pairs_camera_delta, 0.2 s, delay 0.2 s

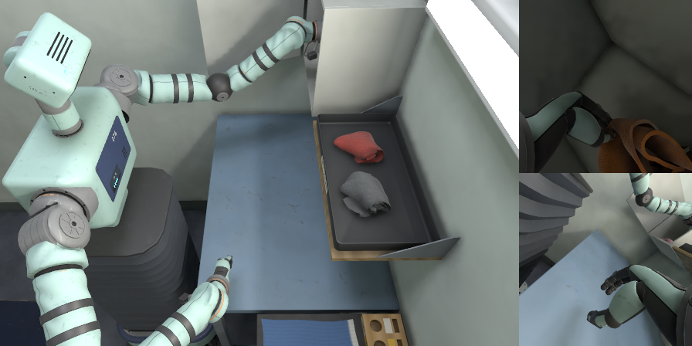R -102 298 1014, 7 46 88, 18 -88 44, 40, tips 13 13 104, 17 65 105, 4 66 105. L 301 -404 1057, 79 31 52, -60 55 58, 4, tips 10 -30 104, 17 -45 105, 3 -48 105. Base. Camera 1072, -2 -63 -77

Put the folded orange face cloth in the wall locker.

R: position x=+0 y=+0 z=+0 rotation rx=+0.1 ry=+0.0 rz=+0.0 grip=-1 thumb thumb_x=+0 thumb_y=+0 thumb_z=+0 index index_x=+0 index_y=+0 index_z=+0 middle middle_x=+0 middle_y=+0 middle_z=+0 | L: position x=-18 y=+13 z=+15 rotation rx=-0.6 ry=-1.4 rz=+1.1 grip=-4 thumb thumb_x=+4 thumb_y=-15 thumb_z=-5 index index_x=+0 index_y=+10 index_z=-4 middle middle_x=+0 middle_y=+6 middle_z=-3
